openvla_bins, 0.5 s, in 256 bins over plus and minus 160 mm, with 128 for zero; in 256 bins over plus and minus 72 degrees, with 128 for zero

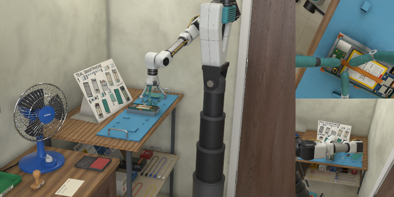R 21 61 2239, -3 97 25, -94 -11 32, 19, tips 0 -16 167, 14 8 168, -14 8 168. Base. Camera 809, 1 -95 -32

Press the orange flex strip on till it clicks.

101 130 141 134 129 125 2 128 134 128 123 126 128 132 125 128 128 128 128
